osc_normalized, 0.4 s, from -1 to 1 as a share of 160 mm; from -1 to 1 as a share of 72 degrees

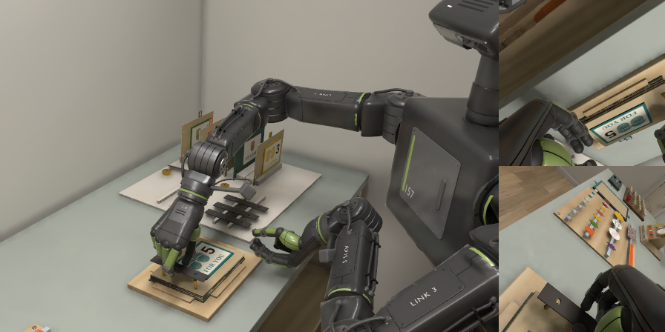R 521 -96 906, 5 -3 -100, 59 81 1, 9, tips 18 30 107, 18 62 108, 6 45 63, -10 43 56, -22 42 51. L 358 -142 939, 83 -56 -1, 7 9 99, 15, tips 16 -32 124, 24 -62 125, 6 -61 126, -10 -40 66, -22 -39 60. Base. Camera 567 738 1528, -18 -89 -42, -98 17 7

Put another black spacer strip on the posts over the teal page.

[0.000, 0.004, -0.056, 0.000, 0.000, 0.000, 1.00, 0.000, 0.000, 0.000, 0.000, 0.000, 0.000, 0.000, 0.000, 0.000, 0.000, 0.000, 0.000, 0.000, 0.000, 0.000, 0.000, 0.000, 0.000, 0.000, 0.000, 0.000, 0.69, 0.000, 0.000, 0.000, 0.000, 0.000, 0.000, 0.000, 0.000, 0.000, 0.000, 0.000, 0.000, 0.000, 0.000, 0.000, 0.000, 0.000, 0.000]
